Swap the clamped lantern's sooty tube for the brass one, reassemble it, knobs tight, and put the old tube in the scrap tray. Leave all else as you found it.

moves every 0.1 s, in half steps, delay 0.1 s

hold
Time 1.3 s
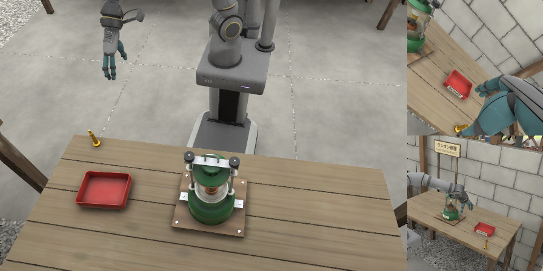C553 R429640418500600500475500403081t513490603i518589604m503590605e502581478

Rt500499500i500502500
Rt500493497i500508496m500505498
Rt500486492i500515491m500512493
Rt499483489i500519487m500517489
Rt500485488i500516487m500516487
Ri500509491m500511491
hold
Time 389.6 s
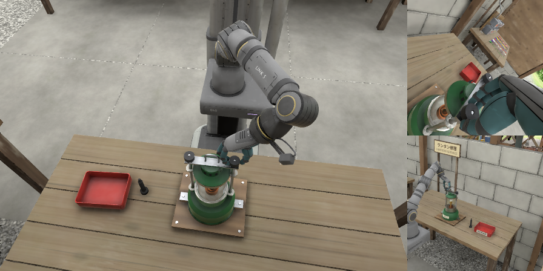C553 R516647333500600500400500497025t511519605i517557606m503557606e518608410

R500498502500372500500t501496500m500507500
R503500504502368500500t501499500i501503500m500505500
R503500504500366500500m500501500e472452604
R501500504500366500500
R498500502500364498500
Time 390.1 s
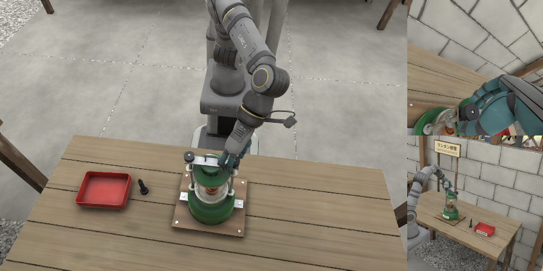C553 R517647333500600501445501417033t512517605i518562606m503562606e510595432

R498500500500364498500e434504533
R497498496498364498500
R497494496498366498500
R496492499497366496500e367588450
R496494499499364496500
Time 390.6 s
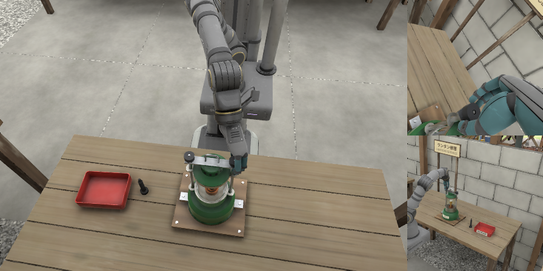C553 R517647333498600501539501408032t512517605i518562606m503562606e491602433

R494496499499364496500
R496500499499366496500t500503500i500495500m500496500
R496502501500372498500t500506500i500493500m500494500
R498504500502382500500i500493500
R498504500502406500500t501500500i500495500m500494500
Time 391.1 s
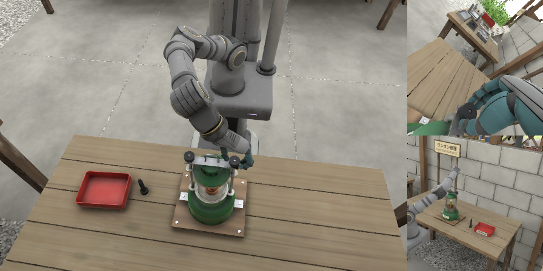C553 R516646333500600499598500479024t512521605i518557606m503557606e487622411

R500504502502432500500t501503499i500495498m500499499
R501502504502462500500t501509497i500491497m500498498
Rt501516496i499488496m500497498
R499500504500494502500t501516496
Ri499488496
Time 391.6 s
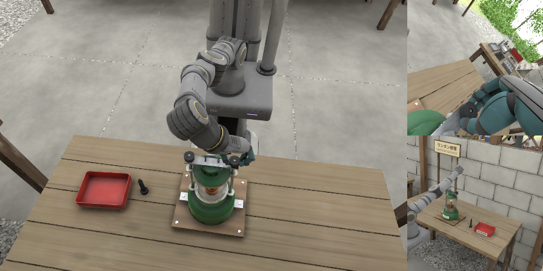C553 R516647333500600500600500509020t512522604i517555605m503554604e501629400

Rm501497499
Rt503515496
R498498500500512500500t504521493i500484495m501495498
R498498500500532500500t504523492i500483494
R498498500500558500500t504524492m500494498
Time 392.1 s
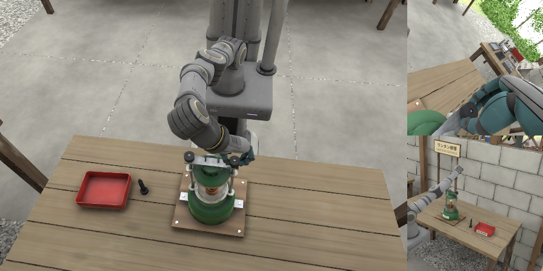C553 R516647333500600500600500504019t511523604i518555605m504553604e497627402

R500498502500590500500t505523492i499482494e397446602
R500498502500614500500
R500498502498630498500
R502500502498634498500
R502500502498636498500
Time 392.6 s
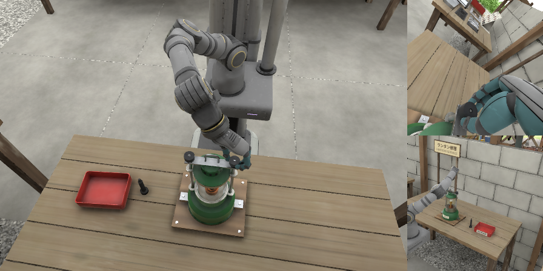C553 R516647333499600500580501440018t512523604i517555606m503553604e483616420

R502502502500636498500
R502502500500638498500
R502502500498638498500e631434534
R500500500498638500500t507524491i500483494
R500500500496636501500
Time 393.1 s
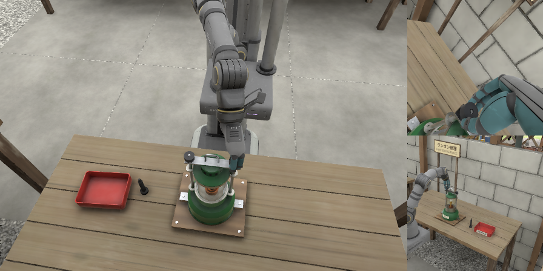C553 R516647333500600502484502401018t510523604i517554606m503553604e506595436

R500500498496636501500
R502500498496636503500
R502500498496638503500
R502500498498636502500e529564388
R500500498498630502500
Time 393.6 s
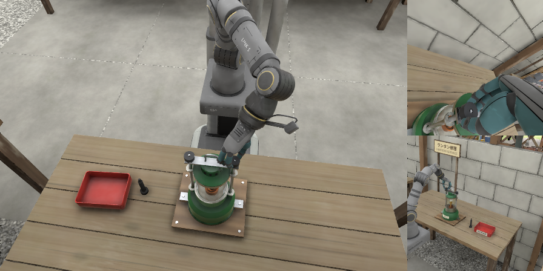C553 R516647333501600501409501459018t511523604i518554606m503553604e514600421

R500500498498616502500
R500500498498590502500t508524491
R499500496500562502500t506516495i499489496m500496498
R499500496500536502500t501504499i500497499m500499499
R499500496500510500500t500499500i500501500m500501500
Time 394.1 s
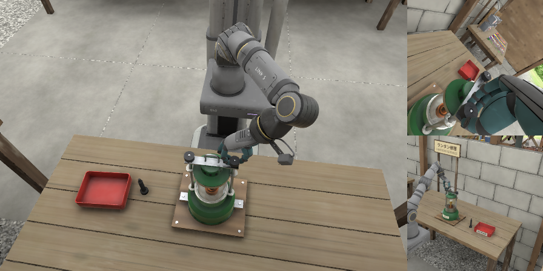C553 R516647333500600501402500519019t510523604i518555606m503554604e521614405

R500500498498478500500t500498500i500501500m500501500
R498500498498444500500t501497500i500501500m500501500
R498500498498410500500t501497500i500501500m500502500
R500500500500386500500t501495500i500506499m500506500e451420601
R500500502500372500500t501496500i500505499m501507500
